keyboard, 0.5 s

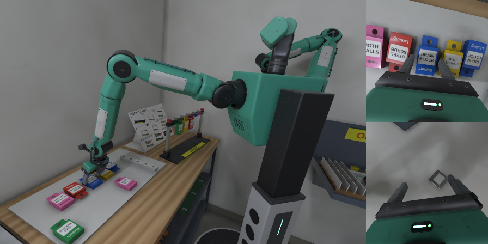R 612 56 1164, 69 57 44, -67 74 9, 110. L -403 561 718, -36 92 16, 41 1 91, 65. Base. Camera 608, 3 31 95, 100 -9 0

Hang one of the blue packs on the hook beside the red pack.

L> f13
